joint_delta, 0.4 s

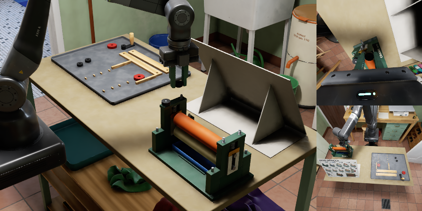R joints 27 34 75 0 71 -100, 499 -292 217, 0 0 -100, 96 -29 0, 26. Torso joints 499. Base. Camera -288 -1275 890, 50 70 -51, 81 -59 -1

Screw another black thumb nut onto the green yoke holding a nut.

R519518489500493451474 B500500500
